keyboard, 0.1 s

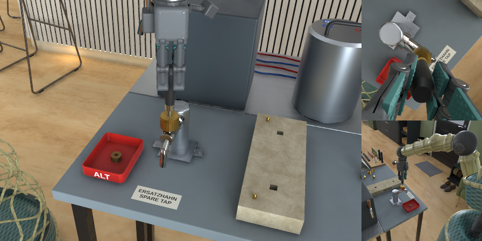R -10 352 626, 1 100 0, 6 0 -100, 23. Camera 595, 2 59 81, 100 -3 0

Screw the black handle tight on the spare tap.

> x23
